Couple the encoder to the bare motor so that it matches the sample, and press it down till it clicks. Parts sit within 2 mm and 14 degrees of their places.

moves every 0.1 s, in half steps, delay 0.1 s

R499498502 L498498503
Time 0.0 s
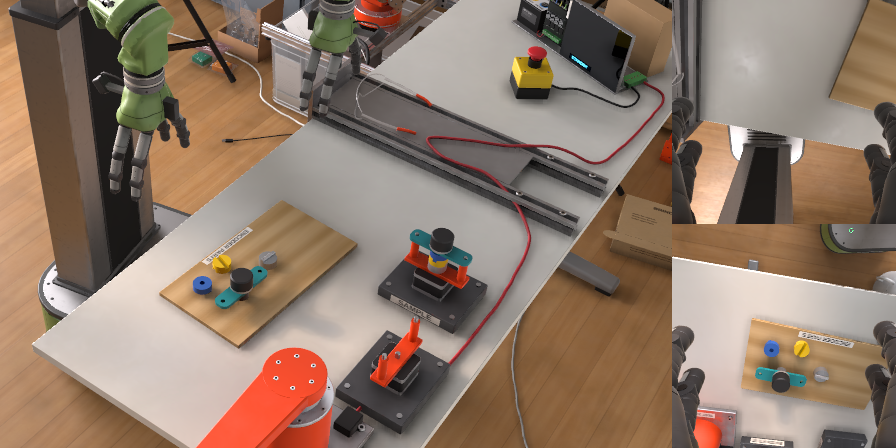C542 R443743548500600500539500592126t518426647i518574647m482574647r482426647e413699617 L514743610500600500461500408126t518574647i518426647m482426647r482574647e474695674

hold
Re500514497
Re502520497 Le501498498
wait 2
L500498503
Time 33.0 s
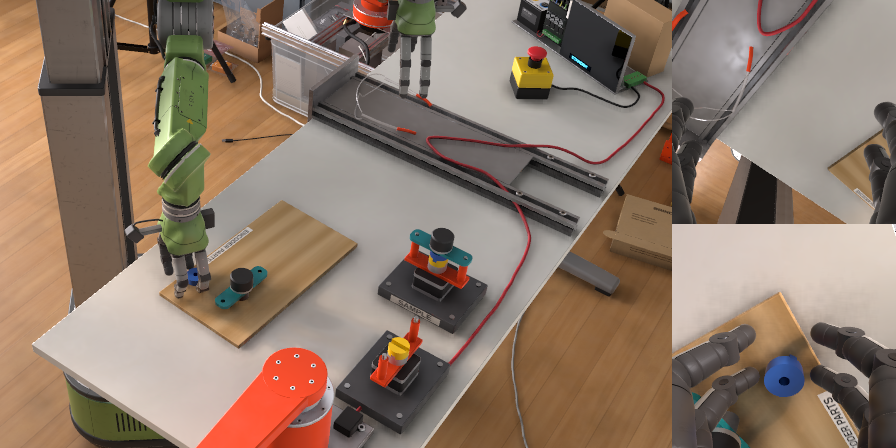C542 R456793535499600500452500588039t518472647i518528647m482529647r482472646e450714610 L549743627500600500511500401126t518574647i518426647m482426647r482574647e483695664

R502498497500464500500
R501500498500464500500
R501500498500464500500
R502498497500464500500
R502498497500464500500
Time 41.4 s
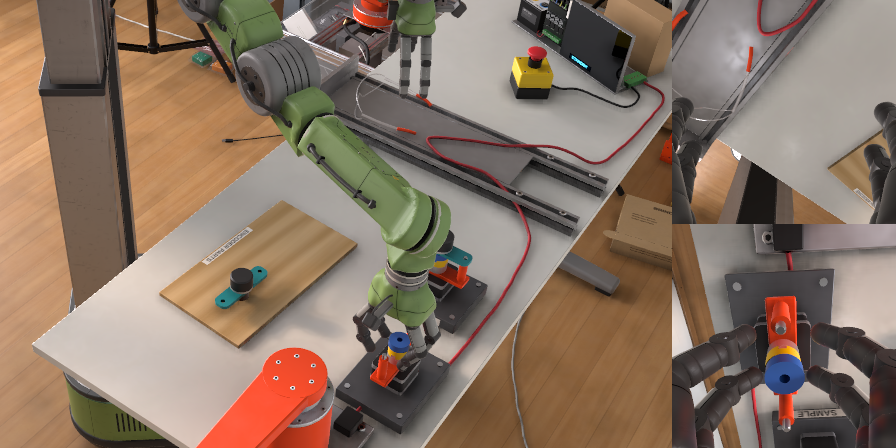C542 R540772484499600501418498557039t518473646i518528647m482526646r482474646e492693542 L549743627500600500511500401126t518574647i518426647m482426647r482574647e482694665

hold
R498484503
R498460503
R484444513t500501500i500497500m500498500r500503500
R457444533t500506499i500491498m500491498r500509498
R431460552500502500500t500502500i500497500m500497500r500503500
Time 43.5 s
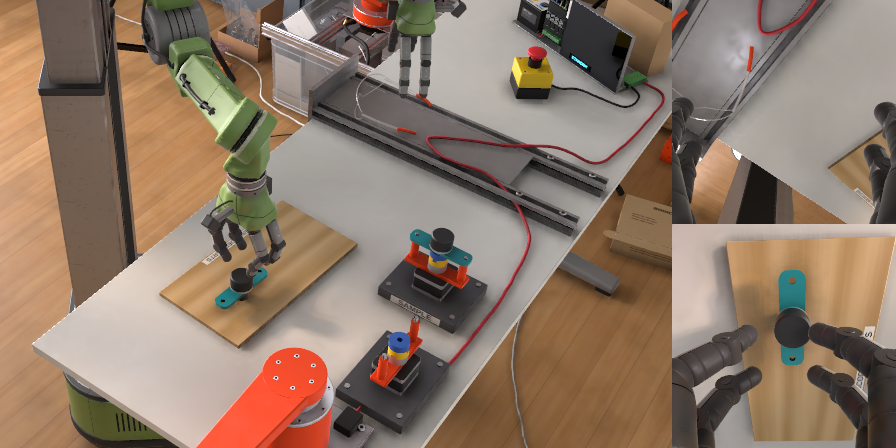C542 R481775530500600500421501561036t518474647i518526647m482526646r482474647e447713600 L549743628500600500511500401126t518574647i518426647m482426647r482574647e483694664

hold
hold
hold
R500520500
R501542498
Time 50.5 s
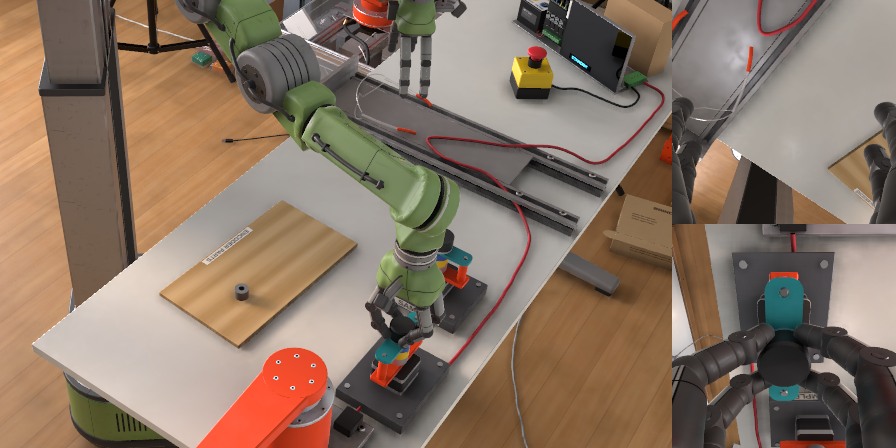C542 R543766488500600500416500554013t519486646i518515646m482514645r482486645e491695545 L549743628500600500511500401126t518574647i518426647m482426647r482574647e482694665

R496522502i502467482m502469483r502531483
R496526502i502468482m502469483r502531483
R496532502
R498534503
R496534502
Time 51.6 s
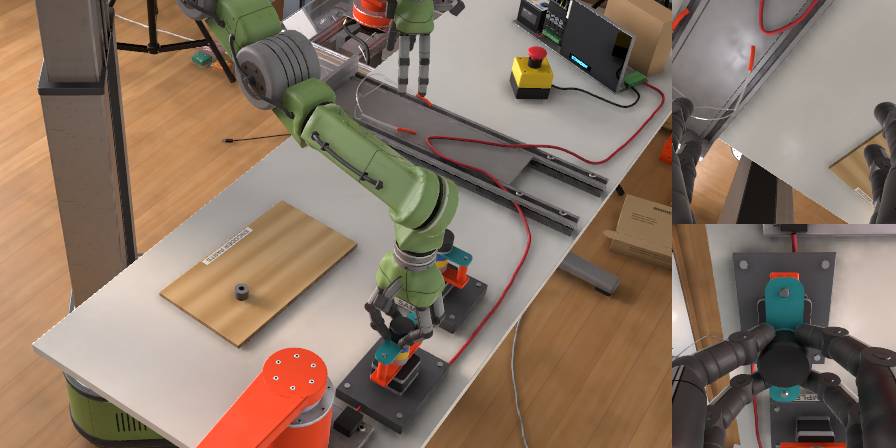C542 R543767488500600500416500554013t519486645i518516645m482515645r482486645e492694544 L549743628500600500511500401126t518574647i518426647m482426647r482574647e483694664

R496494502
R496492502
hold
R498492503
hold
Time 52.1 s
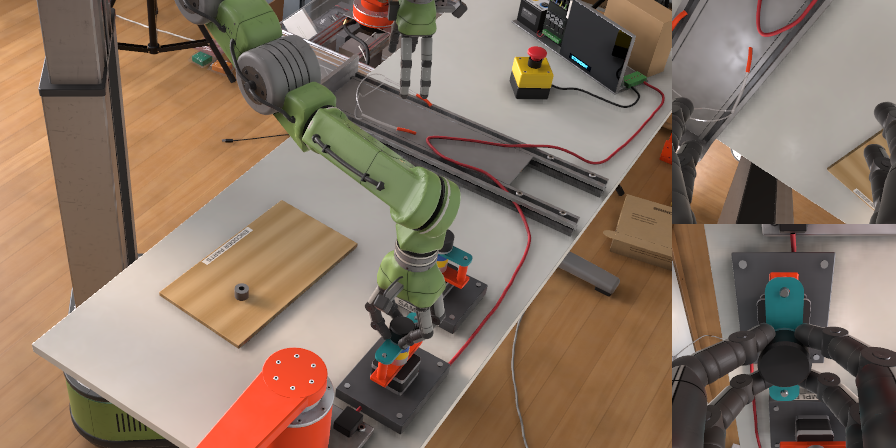C542 R543767488499600500416499554013t519486645i518516645m482515645r482486645e491695545 L549743627500600500511500401126t518574647i518426647m482426647r482574647e483694665

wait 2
R496494502t499517492i500475488m500476488r500524488
Rt500506498i500491497m500491497r500509497
Rt500499500i500501500m500501500r500499500
Rt500499500i500501500m500501500r500499500
Rt499499499i500501499m500501499r500499499
Rt499499499i500502499m500502499r500499499
Rt499494500i500505500m500506500r500494500
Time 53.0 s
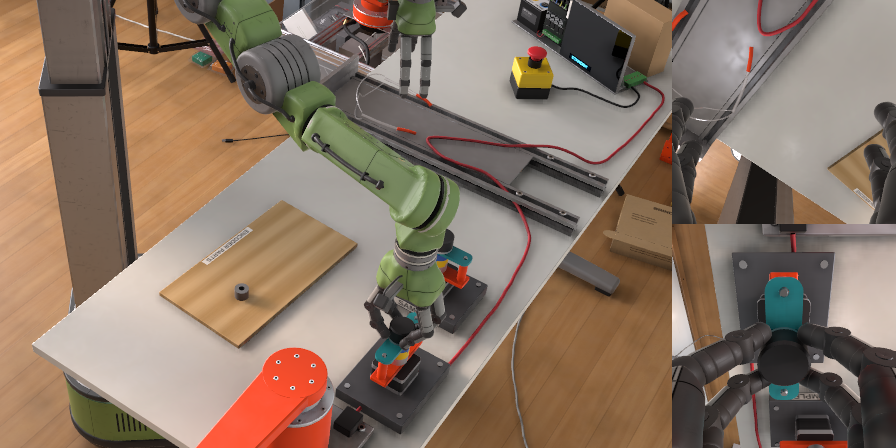C542 R543766488500600500416500554019t520483646i518518646m482517645r482483646e491695545 L549743627500600500511500401126t518574647i518426647m482426647r482574647e482694665

Rt499490501i500509501m500510501r500490501
Rt499490501m500509501r500490501
Rt500496501i500503501m500504501r500495501
R498496503t500498500i500503500m500503500r500497500
R498474503t500494500i500507500m500506500r500494500
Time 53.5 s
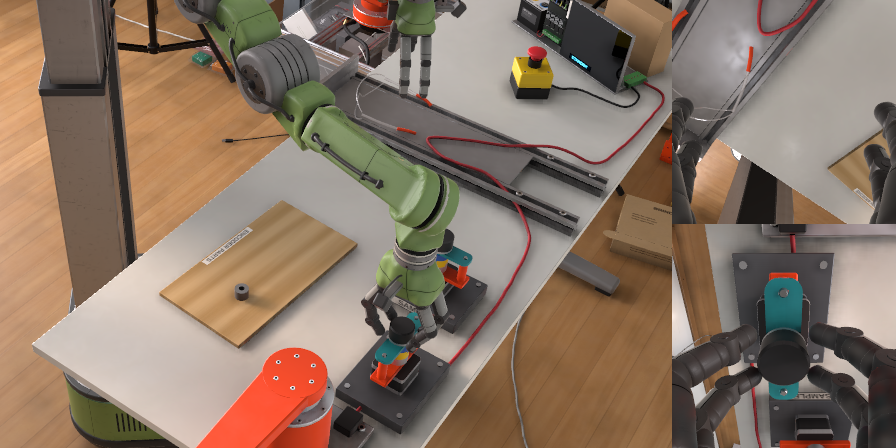C542 R542766488500600500416500554037t518473647i518526647m482527646r482473647e491695545 L549743627500600500511500401126t518574647i518426647m482426647r482574647e482694665

R498446503m500506500r500494500
R494420505
R488406514
R478402524
R469410534
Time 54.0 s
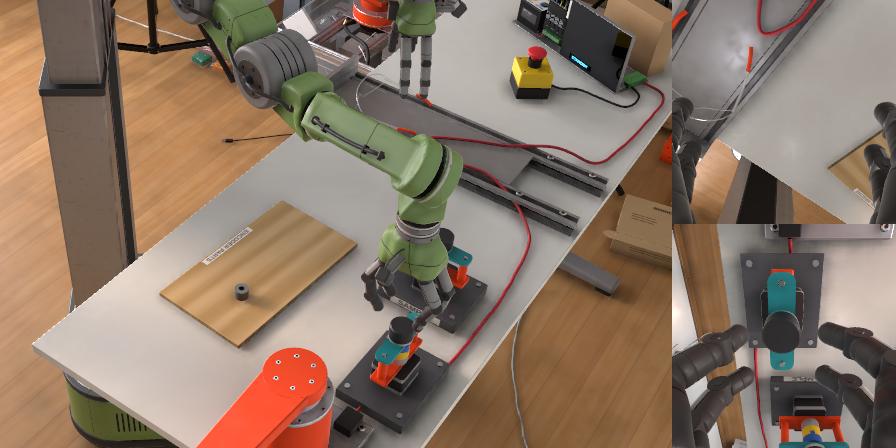C542 R542752489500600500416500554050t518467647i518533646m482532646r482468647e490693547 L549743627500600500511500401126t518574647i518426647m482426647r482574647e482694665

R466430537
R469452534
R479474522
hold
hold
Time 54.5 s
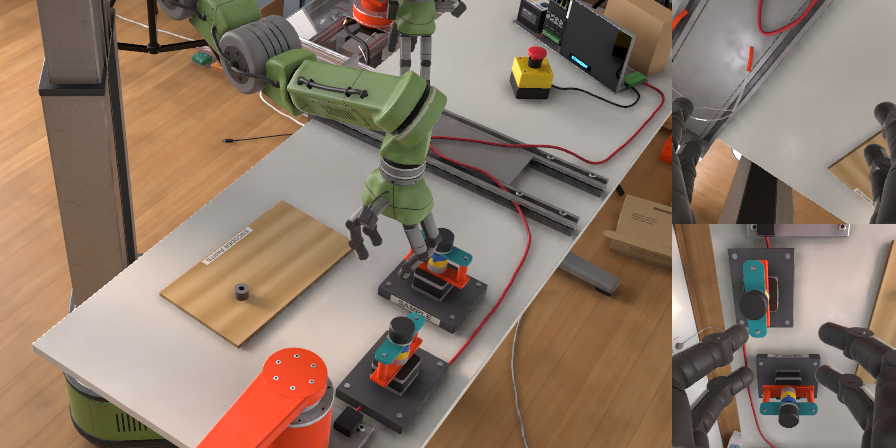C542 R535736496500600500416501554050t518467647i518533646m482533646r482467647e485692552 L549743628500600500511500401126t518574647i518426647m482426647r482574647e483694665

hold
hold
hold
hold
hold
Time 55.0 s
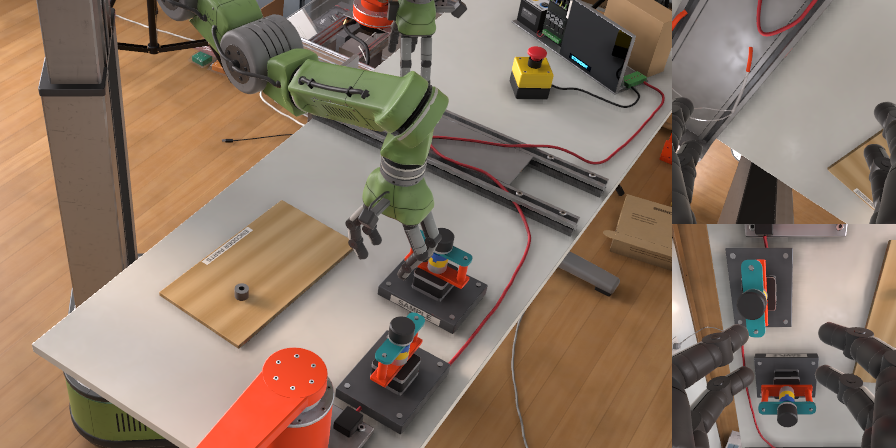C542 R535736496500600500416500554050t518467647i518533646m482533646r482467647e485691552 L549743627500600500511500401126t518574647i518426647m482426647r482574647e482694665

hold
hold
hold
hold
hold
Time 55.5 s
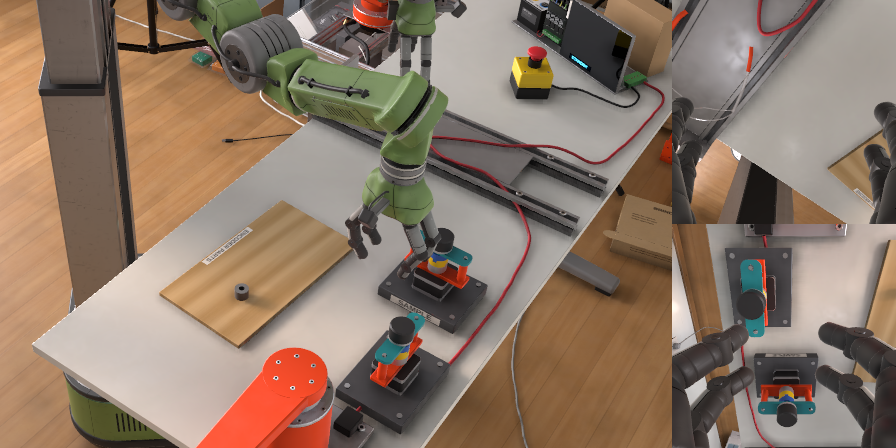C542 R535736496500600500416499554050t518467647i518533646m482533646r482467647e485691552 L549743627500600500511500401126t518574647i518426647m482426647r482574647e482694665

hold
hold
hold
hold
hold
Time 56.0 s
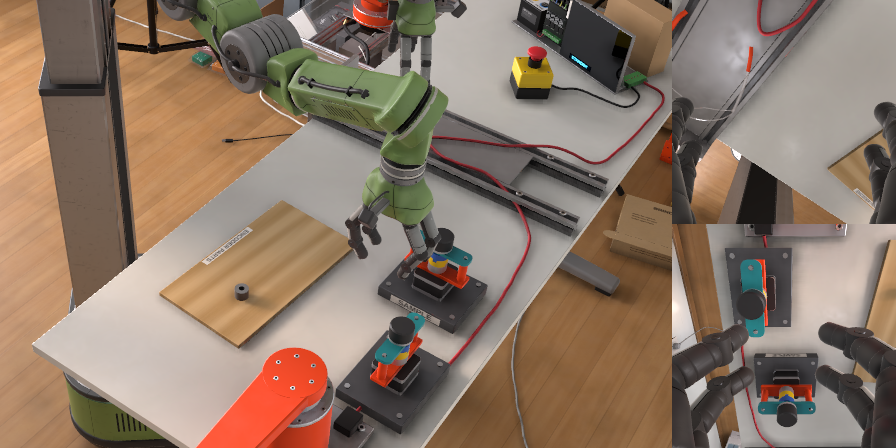C542 R535736496500600500416500554050t518467647i518533646m482533646r482467647e485691552 L549743627500600500511500401126t518574647i518426647m482426647r482574647e482694665

done
